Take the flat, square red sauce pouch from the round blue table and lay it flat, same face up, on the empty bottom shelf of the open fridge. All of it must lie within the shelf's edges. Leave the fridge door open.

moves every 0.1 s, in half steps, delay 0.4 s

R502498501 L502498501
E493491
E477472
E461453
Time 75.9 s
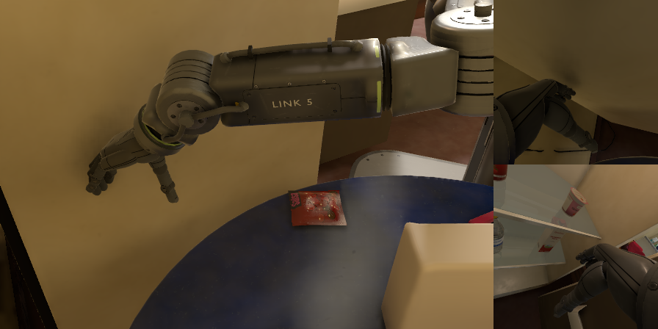C539 R518567511500600500406500535081t513490603i518589604m503590605r489590602l476588586e583505565 L462614386500600500594500465080t513510603i518411604m503410605r489410602l476412586e557559372

E458449
E470463
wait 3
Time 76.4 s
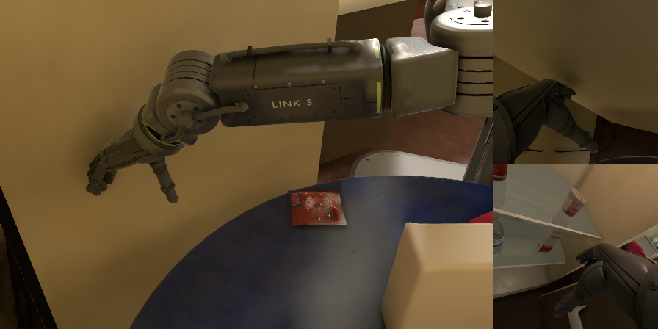C539 R518567511500600500406500535081t513490603i518589604m503590605r489590602l476588586e583505565 L462614386500600500594500465080t513510603i518411604m503410605r489410602l476412586e557559372

hold
hold
hold
hold
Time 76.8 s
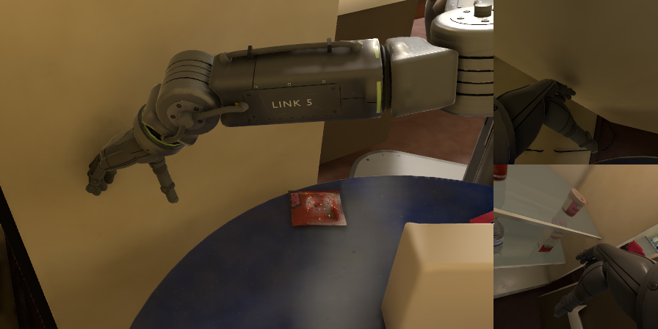C539 R518567511500600500406500535081t513490603i518589604m503590605r489590602l476588586e583505565 L462614386500600500594500465080t513510603i518411604m503410605r489410602l476412586e557559372

R504500501e517484481
Re531472464
Re538468456
hold
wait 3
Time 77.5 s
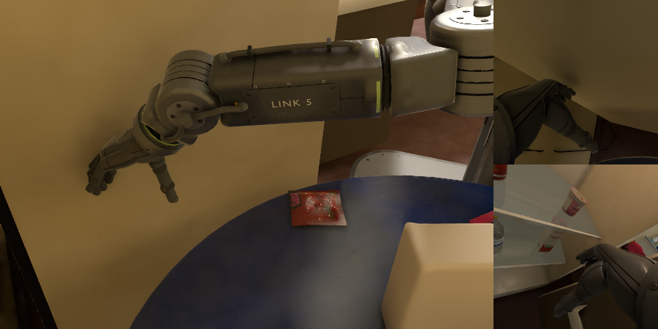C539 R518567511500600500406500535081t513490603i518589604m503590605r489590602l476588586e585503562 L462614386500600500594500465080t513510603i518411604m503410605r489410602l476412586e557559372

hold
R502498500
R502492500e501492494 L502492500e500494500
R501484502e501482494 L502482500e500486500
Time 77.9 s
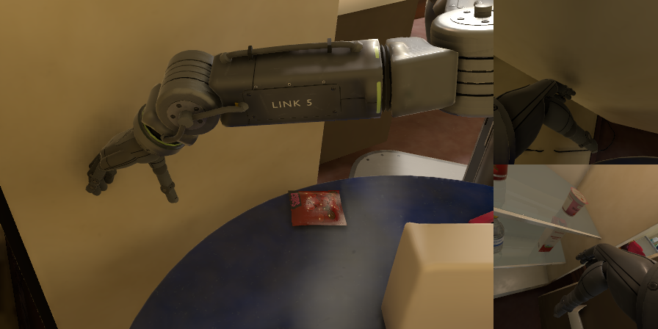C539 R519567511500600500406500535081t513490603i518589604m503590605r489590602l476588586e588500559 L462614386500600500594500465080t513510603i518411604m503410605r489410602l476412586e557559372

R501470502e501468496 L502468500e500472500
R503458503e499458498 L504456501e500460500
R504446501e498450500 L502444500e500452500
R504436501e500446500 L502434500e500446500
R502436500e500446500 L502434500e500446500
